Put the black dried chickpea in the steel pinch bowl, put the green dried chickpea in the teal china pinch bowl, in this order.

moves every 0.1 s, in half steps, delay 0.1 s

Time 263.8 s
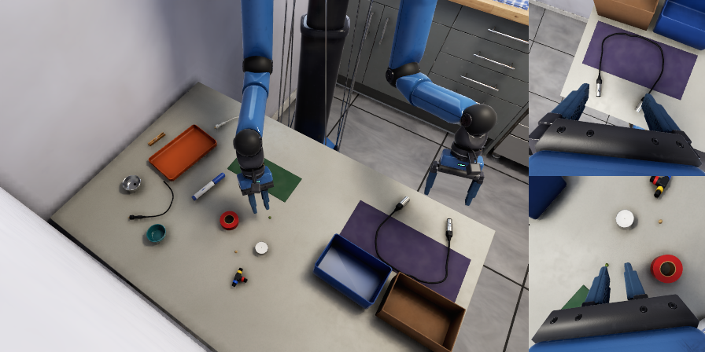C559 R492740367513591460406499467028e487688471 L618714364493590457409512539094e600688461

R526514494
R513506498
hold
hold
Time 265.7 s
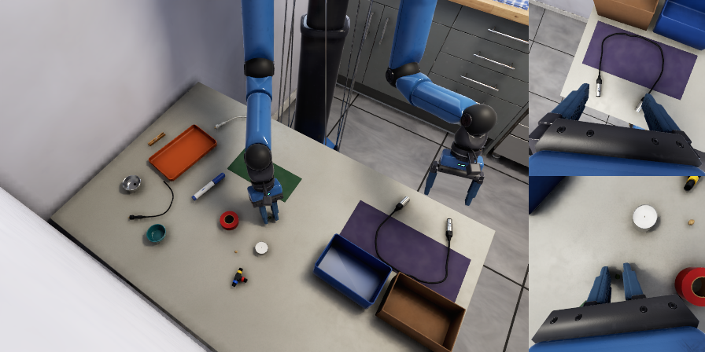C559 R496750365515591460406500465010e488687467 L618714364493590457409512539094e600688461

hold
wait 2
R500488500
R496476499
R481462497500504500500
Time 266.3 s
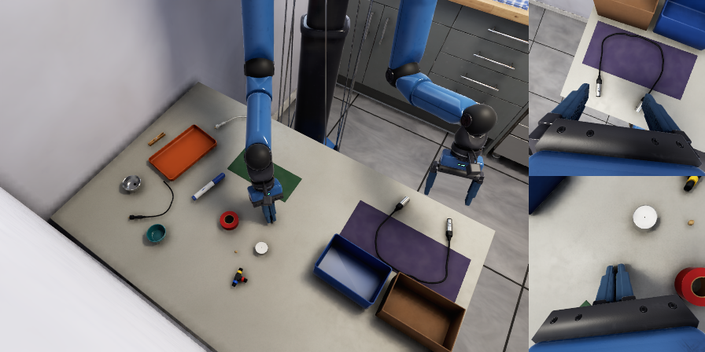C559 R496748365514591460406500465007e488687468 L618714364493590457409512539094e600688461

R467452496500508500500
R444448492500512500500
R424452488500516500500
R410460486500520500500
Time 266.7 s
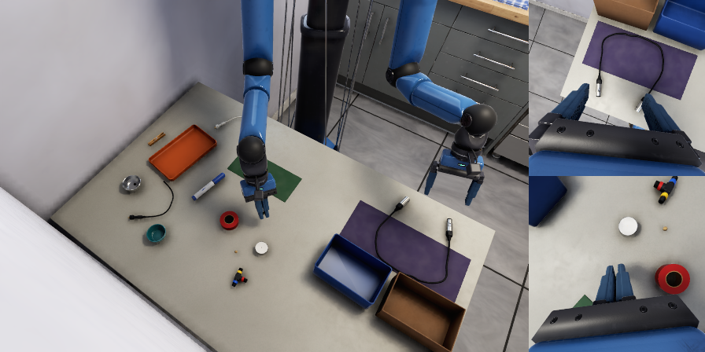C559 R486738363512590459404500472007e486687466 L618714364493590457409512539094e600688461

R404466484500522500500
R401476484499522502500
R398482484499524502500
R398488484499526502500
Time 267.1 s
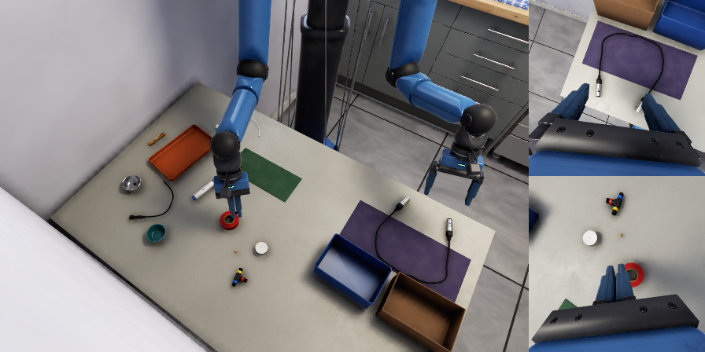C559 R468732360506590457401500486007e482686463 L618714364493590457409512539094e600688461

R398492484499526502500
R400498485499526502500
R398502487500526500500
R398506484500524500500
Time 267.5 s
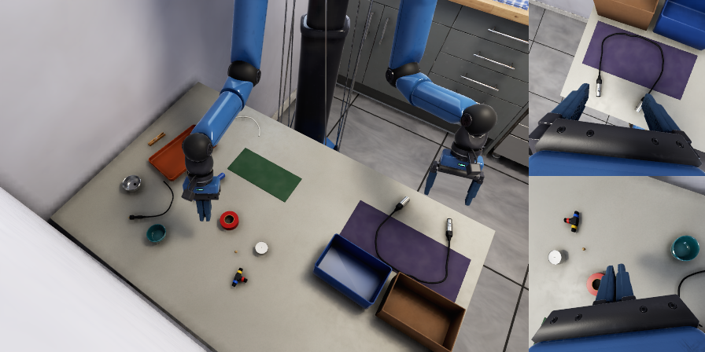C559 R443731356496590456400500508007e474682455 L618714364493590457409512539094e600688461

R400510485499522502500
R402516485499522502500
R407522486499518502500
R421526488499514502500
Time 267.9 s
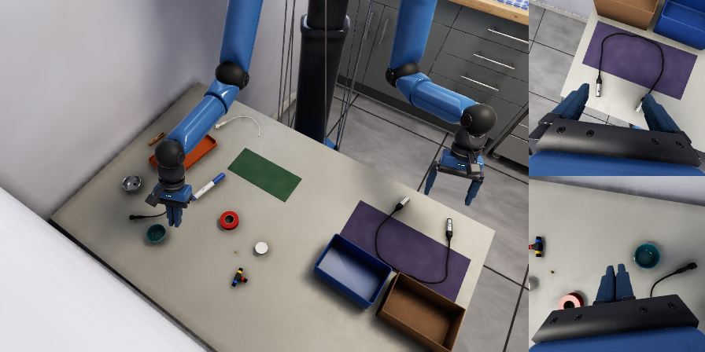C559 R421734353489590457403500525007e464676447 L618714364493590457409512539094e600688461

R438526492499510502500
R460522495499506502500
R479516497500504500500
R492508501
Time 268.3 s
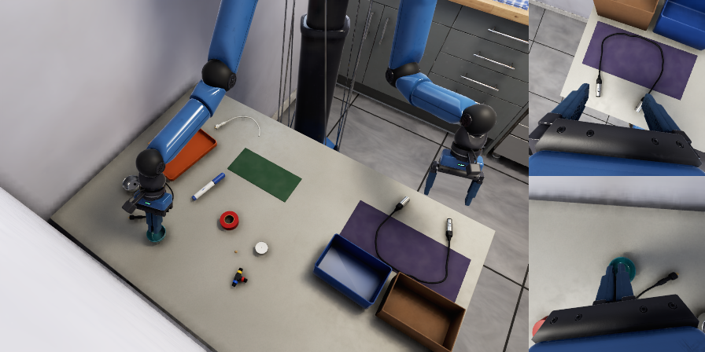C559 R408739351486590458405500531007e459671442 L618714364493590457409512539094e600688461

hold
hold
hold
R500508500
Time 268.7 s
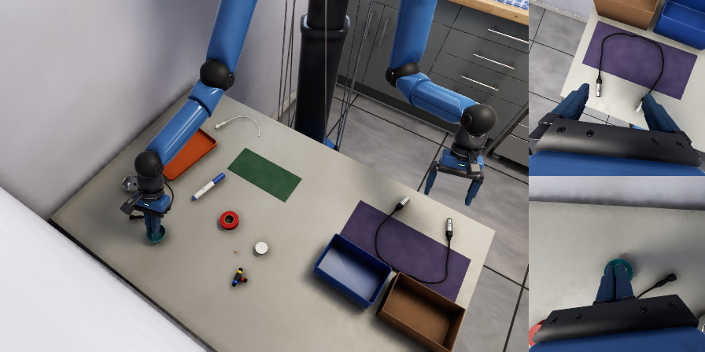C559 R408740352486590458405500532007e458671442 L618714364493590457409512539094e600688461

R498518499
R498528499
R500534500
R502532501
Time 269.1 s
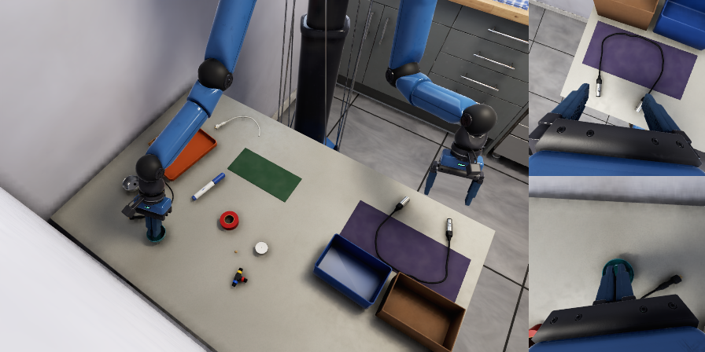C559 R408746351486590458405500532007e457669440 L618714364493590457409512539094e600688461

R500522500499500502510
R500510500500500500506
R502502501500500500500
hold
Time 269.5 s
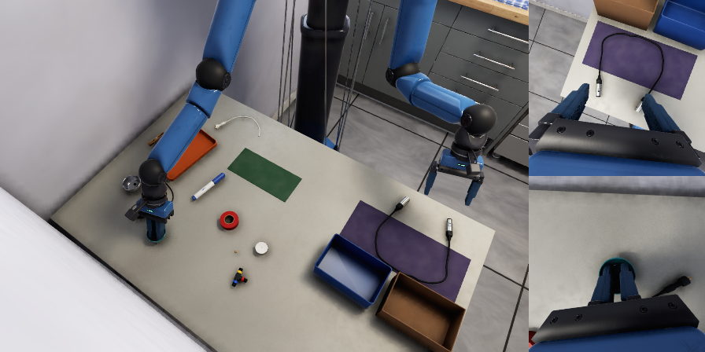C559 R408749351486590458405500532017e457668439 L618714364493590457409512539094e600688461

hold
R499498502500500500497
hold
R500500500
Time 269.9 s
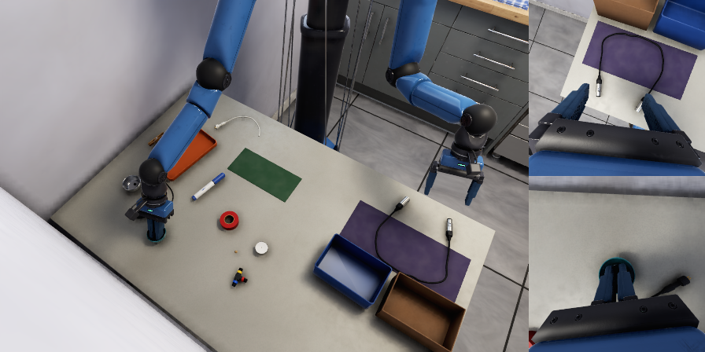C559 R408749351486590458405500532010e457668439 L618714364493590457409512539094e600688461

hold
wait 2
R500490500500500500503
R500480500
R500474503
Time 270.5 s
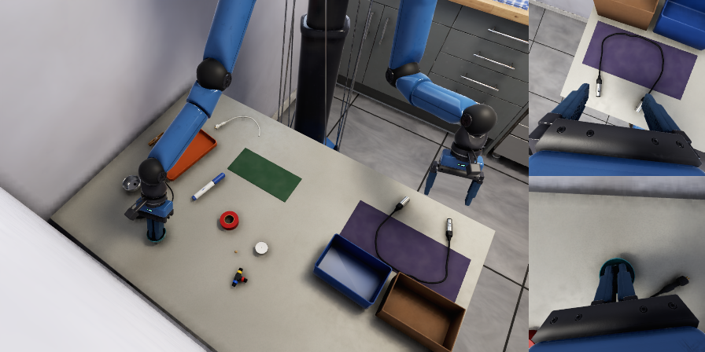C559 R408747351486590458405500532013e457669440 L618714364493590457409512539094e600688461

R500468503500500500540
R502458504500500500540
R507450511500500500540
R516442524500500500540
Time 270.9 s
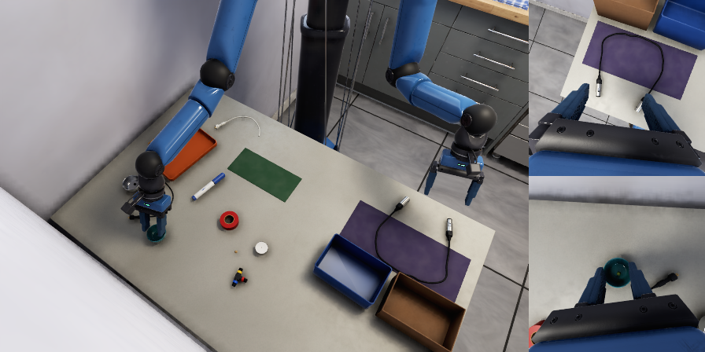C559 R408738352486589458405500532056e460672444 L618714364493590457409512539094e600688461

R524440539500500500538
R526450546
R523462544
R520476532
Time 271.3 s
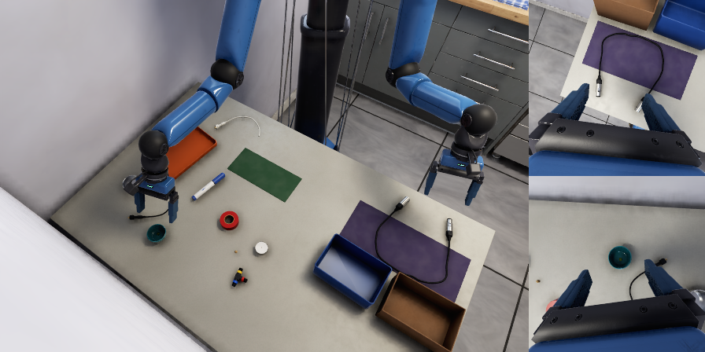C559 R414727362485589457405499532094e466679453 L618714364493590457409512539094e600688461

R513488519
R506496508
hold
hold
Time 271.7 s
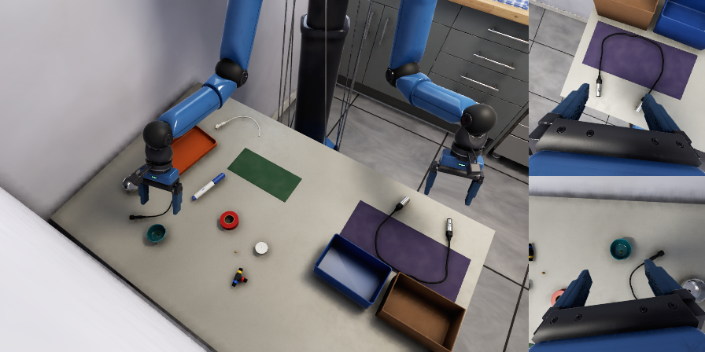C559 R415725364485589458405500532094e467681456 L618714364493590457409512539094e600688461

hold
hold
hold
hold
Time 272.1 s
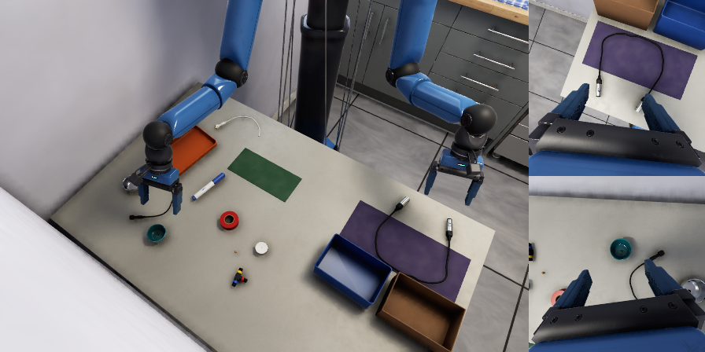C559 R415725364486589458405500532094e467681456 L618714364493590457409512539094e600688461

hold
hold
hold
hold
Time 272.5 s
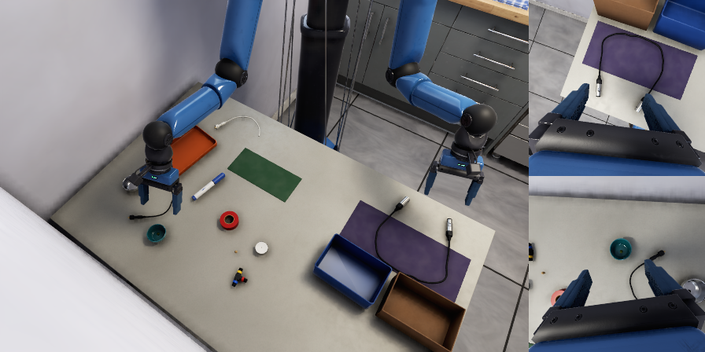C559 R415725364486589458405500532094e467681456 L618714364493590457409512539094e600688461

done
